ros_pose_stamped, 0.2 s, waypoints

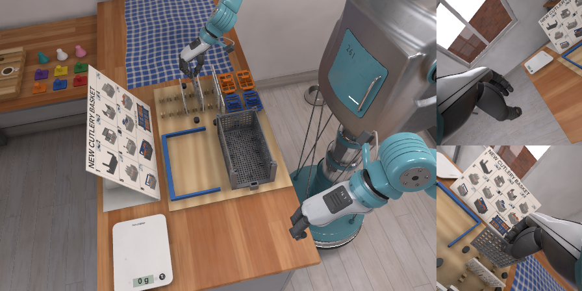R 540 -293 203, 10 -1 -100, 99 -6 10, 0, tips 15 39 124, 21 52 125, 4 53 125. L 480 390 393, 0 0 -100, -100 1 0, 40, tips 15 -19 124, 21 -74 125, 4 -74 125. Base. Camera 706 564 1027, -15 -54 -83, -94 34 -5
right_pose: {position: {x: 0.5399, y: -0.2927, z: 0.2027}, orientation: {x: 0.729, y: 0.683, z: 0.033, w: 0.037}}
right_gripper: {position: 0.0000}
right_thumb: {thumb_x: 0.0154, thumb_y: 0.0389, thumb_z: 0.1236}
right_index: {index_x: 0.0212, index_y: 0.0524, index_z: 0.1249}
right_middle: {middle_x: 0.0043, middle_y: 0.0527, middle_z: 0.1251}
left_pose: {position: {x: 0.4796, y: 0.3904, z: 0.3931}, orientation: {x: 0.704, y: -0.710, z: 0.001, w: 0.001}}
left_gripper: {position: 0.0400}
left_thumb: {thumb_x: 0.0148, thumb_y: -0.0191, thumb_z: 0.1242}
left_index: {index_x: 0.0210, index_y: -0.0739, index_z: 0.1252}
left_middle: {middle_x: 0.0042, middle_y: -0.0743, middle_z: 0.1254}
base: {forward: 0.0000, left: 0.0000, turn_left: 0.000}

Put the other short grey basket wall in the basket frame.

right_pose: {position: {x: 0.5307, y: -0.2437, z: 0.2274}, orientation: {x: 0.670, y: 0.740, z: 0.033, w: 0.034}}
right_thumb: {thumb_x: 0.0174, thumb_y: 0.0571, thumb_z: 0.1162}
right_index: {index_x: 0.0202, index_y: 0.0411, index_z: 0.1201}
right_middle: {middle_x: 0.0046, middle_y: 0.0462, middle_z: 0.1220}
left_pose: {position: {x: 0.4796, y: 0.3904, z: 0.3930}, orientation: {x: 0.704, y: -0.710, z: 0.001, w: 0.001}}
left_gripper: {position: 0.0399}
left_thumb: {thumb_x: 0.0146, thumb_y: -0.0188, thumb_z: 0.1240}
left_index: {index_x: 0.0210, index_y: -0.0741, index_z: 0.1252}
left_middle: {middle_x: 0.0043, middle_y: -0.0745, middle_z: 0.1249}
